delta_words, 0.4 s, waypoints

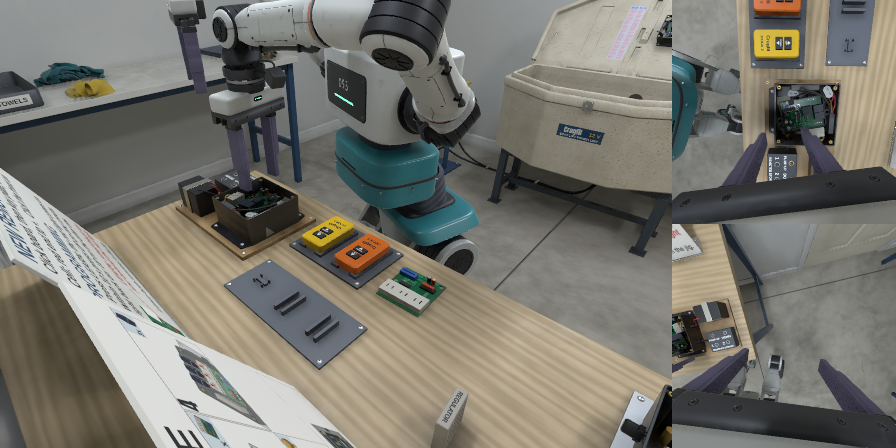R -320 216 928, 0 100 0, -40 0 92, 128. L -155 340 689, 0 100 0, -59 0 -81, 62. Base. Camera 1319, -1 55 83, 100 2 0

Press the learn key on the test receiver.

R right 0 L down 16 B500500500
